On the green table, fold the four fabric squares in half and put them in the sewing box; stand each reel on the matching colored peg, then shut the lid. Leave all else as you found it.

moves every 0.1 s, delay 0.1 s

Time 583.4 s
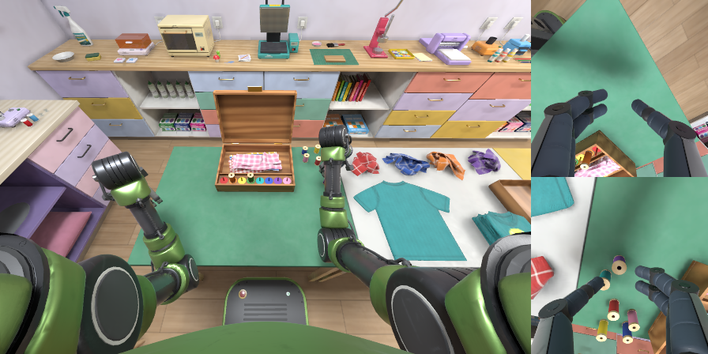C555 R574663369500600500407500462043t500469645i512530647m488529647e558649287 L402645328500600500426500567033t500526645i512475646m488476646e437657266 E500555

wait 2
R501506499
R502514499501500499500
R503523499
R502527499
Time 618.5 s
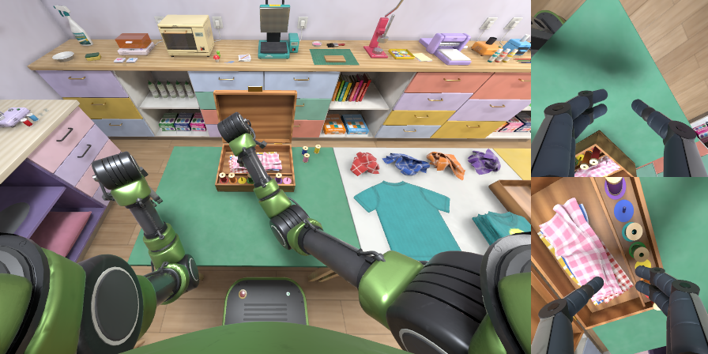C555 R489652379501600499465500406043t500469645i512530646m488529646e525635297 L402645328500600500426500567033t500526645i512475646m488476646e437657266 E500555

R556504520500513500500
R557504520500512500500
R556504520500512500500
R554503519501512500500
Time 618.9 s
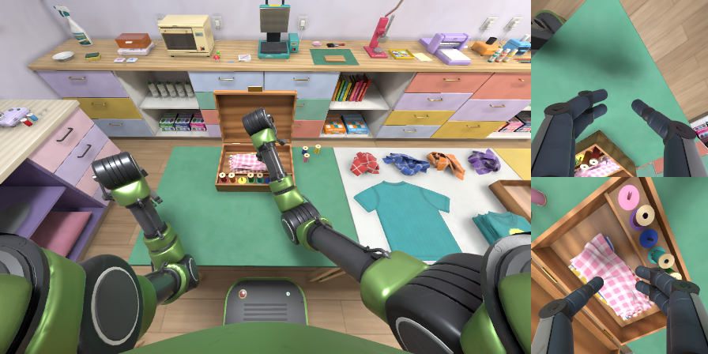C555 R507653385500600499452500412043t500469645i512530646m488529646e531636300 L402645328500600500426500567033t500526645i512475646m488476646e437657266 E500555

R554503519501513500500
R555503519501513500500
R556503520500513500500
R556504520500513500500
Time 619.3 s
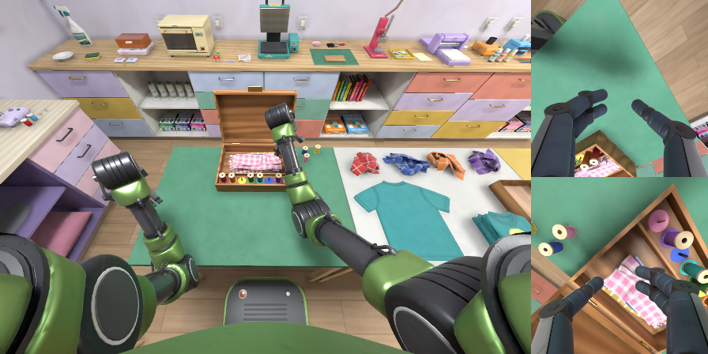C555 R529655394500600500437500422043t500469645i512530646m488529646e541635305 L402645328500600500426500567033t500526645i512475646m488476646e437657266 E500555

R554505519501512500500
R550509518501511500500
R541515514501509500500
R531519511500506500500
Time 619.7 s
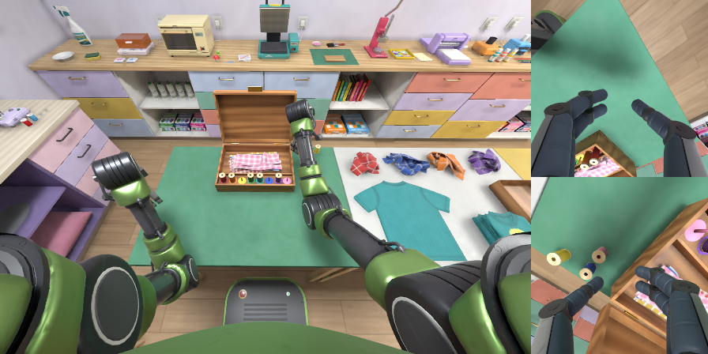C555 R547657400500600500427500431043t500469645i512530646m488529646e547633308 L402645328500600500426500567033t500526645i512475646m488476646e437657266 E500555

R518515505500504500500
hold
R502501499
hold
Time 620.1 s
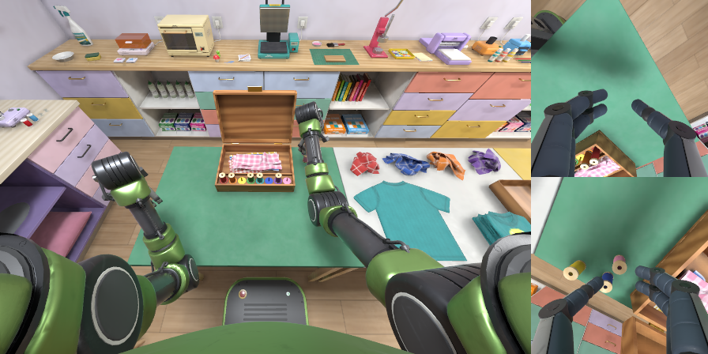C555 R555663403499600500423499436043t500469645i512530646m488529646e550632309 L402645328500600500426500567033t500526645i512475646m488476646e437657266 E500555

hold
R501506500
R502514500501499499500
R502523499
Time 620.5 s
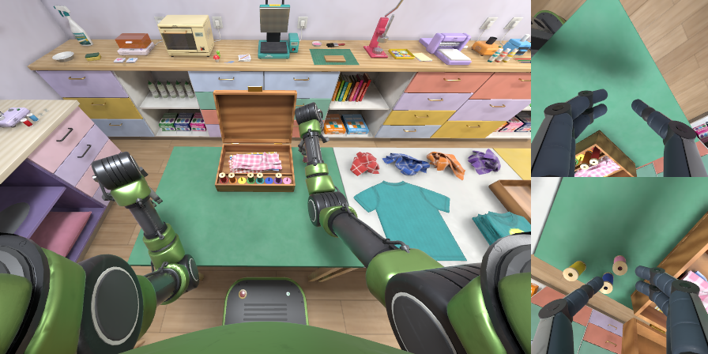C555 R555665403500600500423500436043t500469645i512530646m488529646e550633309 L402645328500600500426500567033t500526645i512475646m488476646e437657266 E500555

R502526499
R501525499
R501521499
R500513499
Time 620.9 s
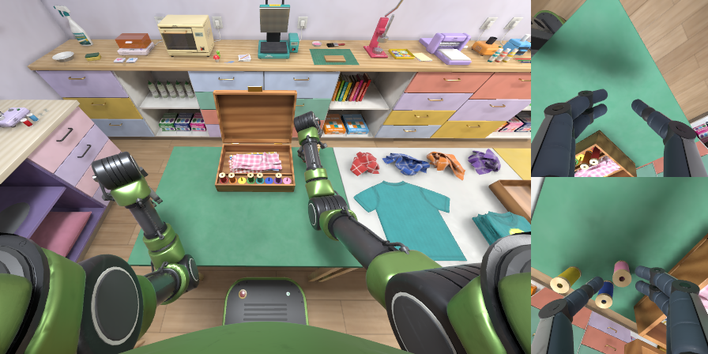C555 R555674403501600500424501436043t500469645i512530646m488529646e551635307 L402645328500600500426500567033t500526645i512475646m488476646e437657266 E500555

hold
hold
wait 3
Rt500508500i500492500m500492500
Rt500512500i500488500m500488500
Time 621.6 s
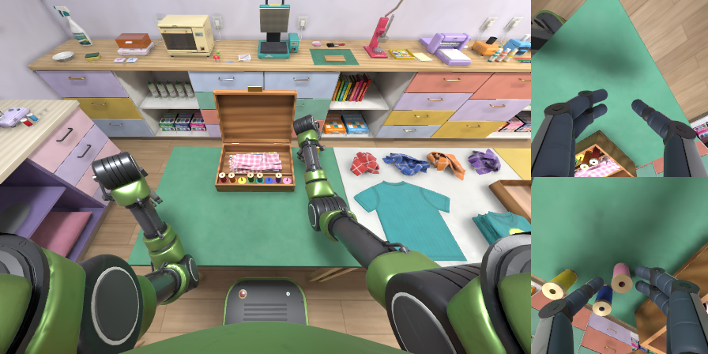C555 R555676403501600501424501435043t500469645i512530646m488529646e551635306 L402645328500600500426500567033t500526645i512475646m488476646e437657266 E500555

Rt500512500i500488500m500488500
Rt500501500i500499500m500499500
Rt500505498i500496499m500496499
Rt500501500i500499500m500499500
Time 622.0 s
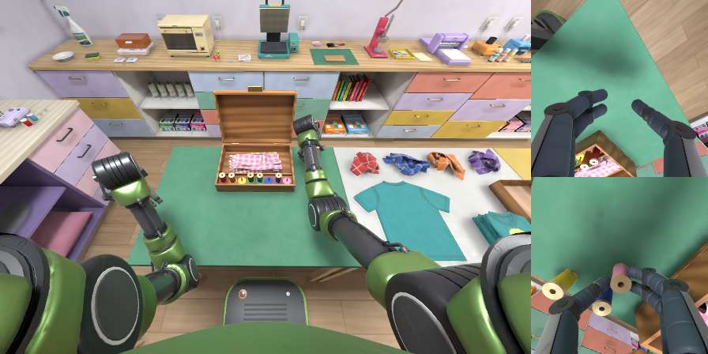C555 R555676403501600501424501435024t500479645i512520647m488520647e551635306 L402645328500600500426500567033t500526645i512475646m488476646e437657266 E500555

Rt500507499i500494499m500495499
Rt500510497i500492498m500492498
Rt500513495i500490497m500490497
hold
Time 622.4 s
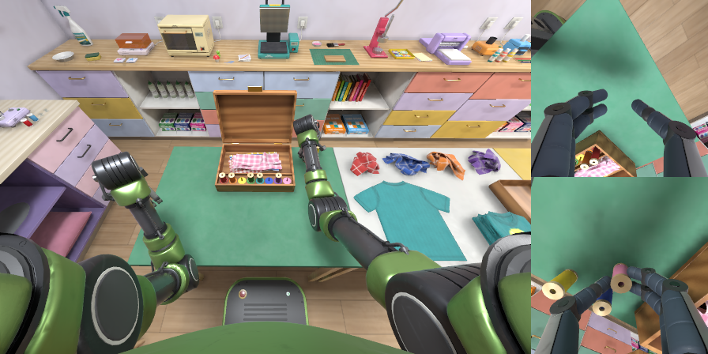C555 R555676403501600501424501435018t500483645i512518646m488517646e551635306 L402645328500600500426500567033t500526645i512475646m488476646e437657266 E500555

Ri500489496
hold
hold
hold
R501486499500498500500
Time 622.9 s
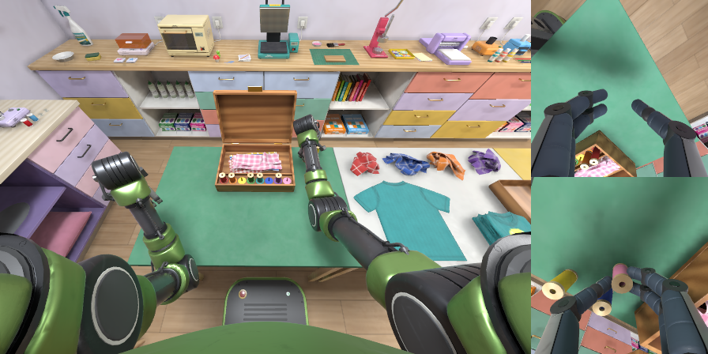C555 R555676403501600501424501435017t500483644i512518646m488516646e551635306 L402645328500600500426500567033t500526645i512475646m488476646e437657266 E500555

R500473498500497500500
R498458496500494500500
R495452491499491500500
R488456482499487500500
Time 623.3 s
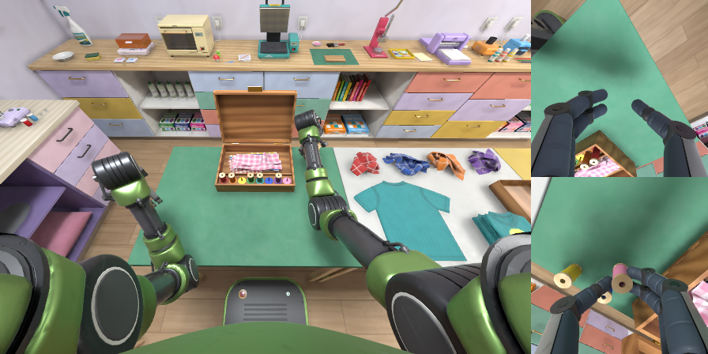C555 R555665402501600501427501432017t500483644i512518646m488516646e550634307 L402645328500600500426500567033t500526645i512475646m488476646e437657266 E500555

R481466472499483501500
R476480465498480501500
R474490463498479500500
R474497462498478500500
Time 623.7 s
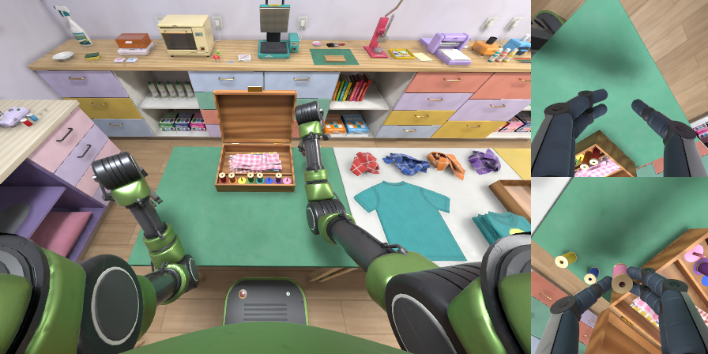C555 R548654393500600499443499417017t500483644i512518646m488516646e548639301 L402645328500600500426500567033t500526645i512475646m488476646e437657266 E500555

R473499462498478500500
R474500463499479501500
R474500464499479501500
R475500464498480501500
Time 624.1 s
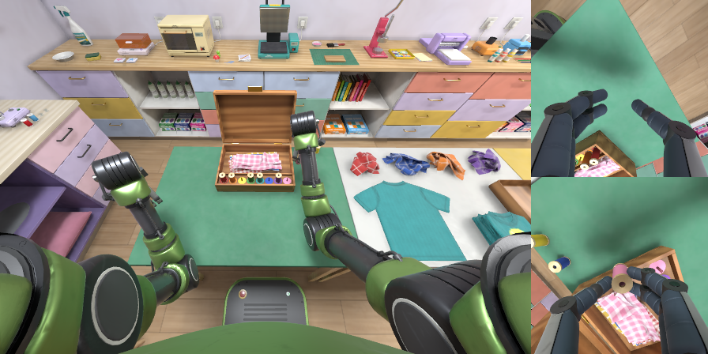C555 R538654379501600498468498405017t500483644i512518646m488516646e547646292 L402645328500600500426500567033t500526645i512475646m488476646e437657266 E500555

R475501464498480500500
R480506470499485500500
R485510477499491501500
R492508487
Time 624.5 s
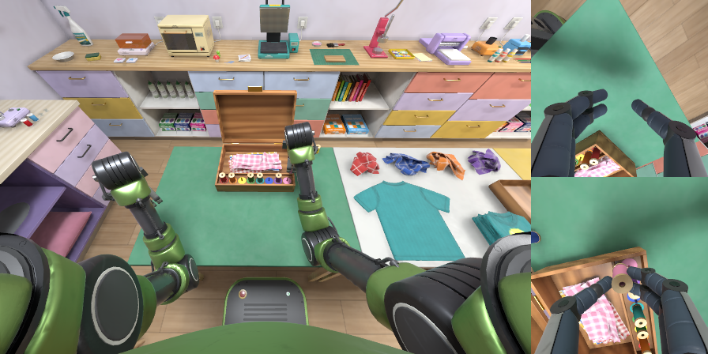C555 R529655368501600497490497401017t500483644i512518646m488516646e546650284 L402645328500600500426500567033t500526645i512475646m488476646e437657267 E500555

R497504494
hold
hold
hold
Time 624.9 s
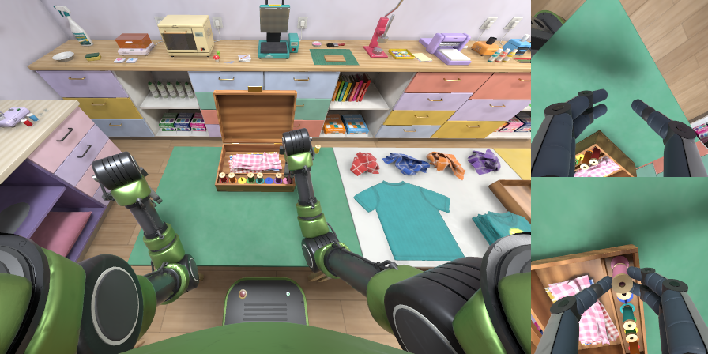C555 R527657366500600496492496400017t500483644i512518646m488516646e546651282 L402645328500600500426500567033t500526645i512475646m488476646e437657266 E500555

R499500499
R498502499
R498504499
R500506499
R500507499
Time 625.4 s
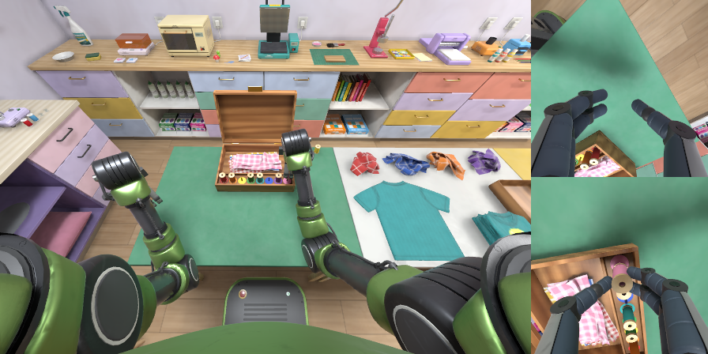C555 R527658366500600496492496400017t500483644i512518646m488516646e546651282 L402645328500600500426500567033t500526645i512475646m488476646e437657267 E500555

R501508499
R501509499
R501510499
R501510499
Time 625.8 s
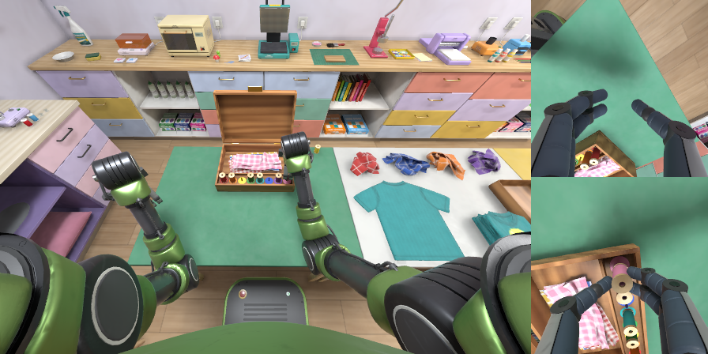C555 R527661366500600496492496400017t500483644i512518646m488516646e546652280 L402645328500600500426500567033t500526645i512475646m488476646e437657267 E500555

R500509499
R500508499
R500506499
R501504499
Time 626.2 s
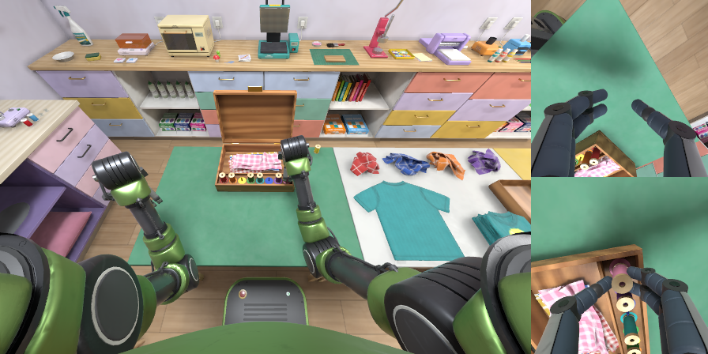C555 R527665366500600496492496400017t500483644i512518646m488516646e547652279 L402645328500600500426500567033t500526645i512475646m488476646e437657267 E500555

R501502499
hold
hold
Rt500507498i500491497m500493498
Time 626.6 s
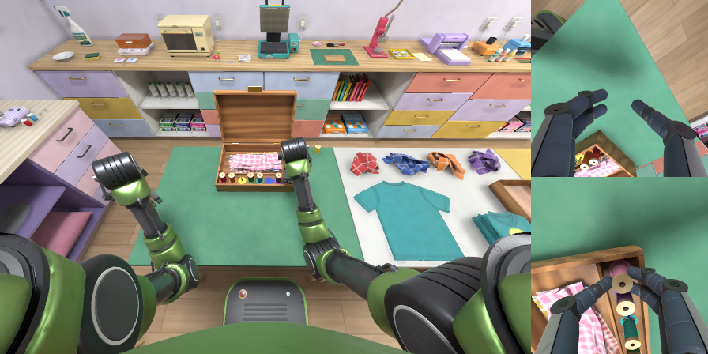C555 R527666366500600496492496400017t500483644i512518646m488516646e547652278 L402645328500600500426500567033t500526645i512475646m488476646e437657267 E500555

Rt500502499i500497499m500498499
Rt500499500i500501500m500501500
Rt500498500i500502500m500502500
Rt500497500i500503500m500504500
Rt500496500i500504500m500505500
Rt500489500i500510500m500511500
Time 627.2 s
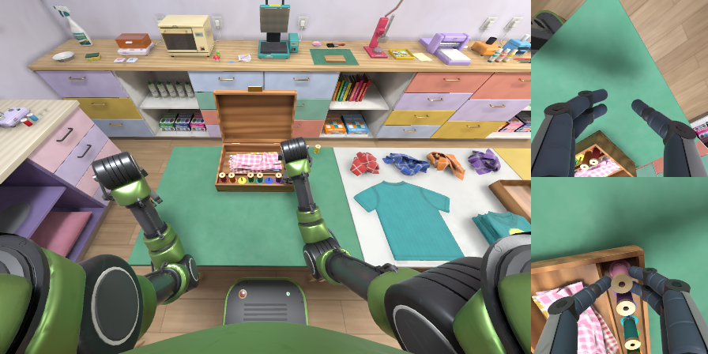C555 R527666366500600496492496400024t500480644i512522647m488520646e547652278 L402645328500600500426500567033t500526645i512475646m488476646e437657267 E500555

Rt500490501i500508500
hold
hold
hold
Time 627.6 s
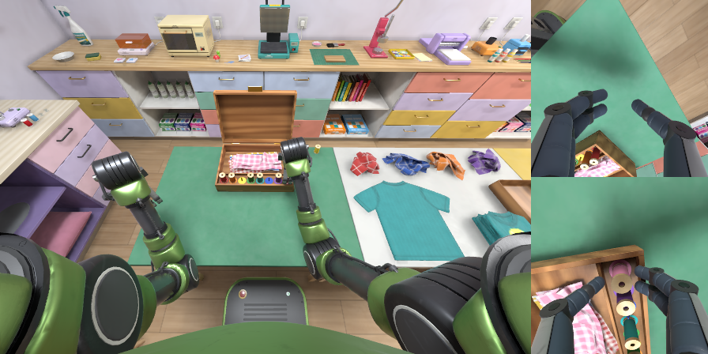C555 R527666366500600496492496400043t500469645i512529647m488529646e547652278 L402645328500600500426500567033t500526645i512475646m488476646e437657267 E500555

Rt500499500
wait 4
R501485500
R502472502
R509467515500502500500
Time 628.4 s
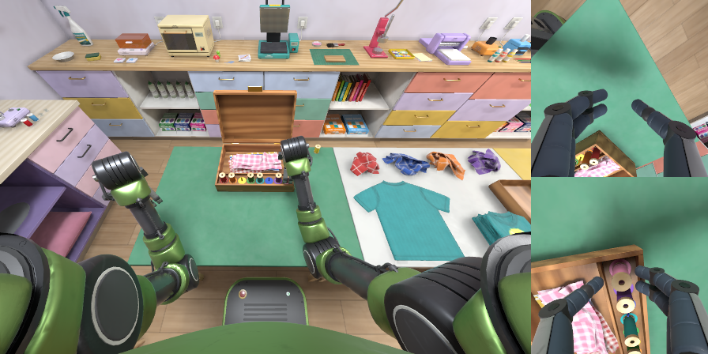C555 R527663366500600496492496400043t500469645i512529647m488529646e547652279 L402645328500600500426500567033t500526645i512475646m488476646e437657267 E500555

R517473528500504500500
R524484541501507500500
R528493547501510500500
R530500551502512500500
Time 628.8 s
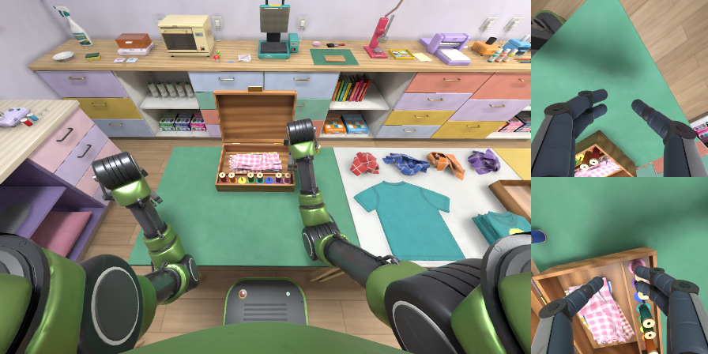C555 R533655377500600496486496401043t500469645i512529647m488529646e546647289 L402645328500600500426500567033t500526645i512475646m488476646e437657267 E500555

R531501552502512500500
R531502552503512499500
R530503551503512499500
R529506551503512500500
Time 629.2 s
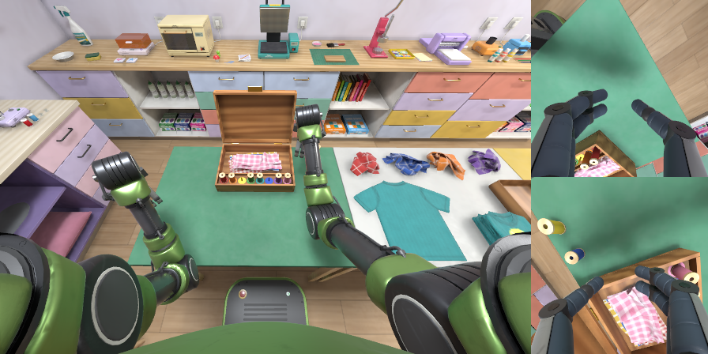C555 R544655396500600498471498404043t500469645i512529647m488529646e549639302 L402645328500600500426500567033t500526645i512475646m488476646e437657266 E500555

R529509549502511500500
R524515540502508500500
R518519529
R509515515
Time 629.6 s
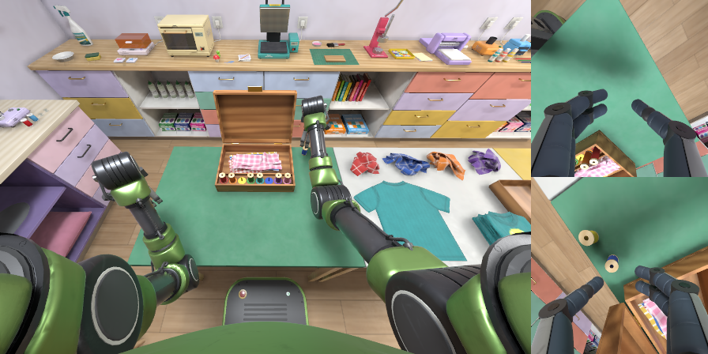C555 R555660414500600499459499409043t500469645i512529647m488529646e553627314 L402645328500600500426500567033t500526645i512475646m488476646e437657266 E500555

hold
hold
hold
hold
